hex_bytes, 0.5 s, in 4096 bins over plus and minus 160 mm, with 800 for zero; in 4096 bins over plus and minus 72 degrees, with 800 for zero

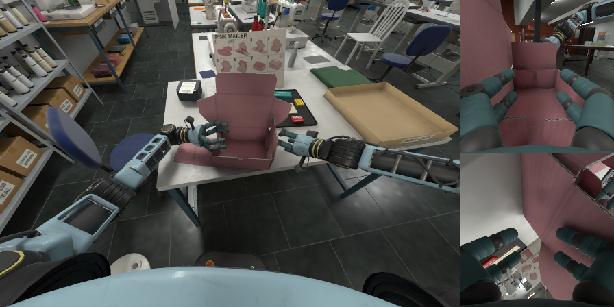R 196 443 391, -48 55 68, -79 -61 -7, 44, tips 19 -30 114, 19 30 114, -19 30 114, -19 -30 114. L -25 429 409, 99 -9 -11, -12 0 -99, 60, tips 18 38 131, 19 -38 131, -19 -37 131, -19 38 131. Base. Head 3 53. Camera 1334, 0 80 60, 100 0 0

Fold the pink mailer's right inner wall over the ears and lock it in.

81986881C7FD84E82A9B480080080080081C80180080080080080080080280380080080080074C8008008008008008008007F4802800800800800800800800800
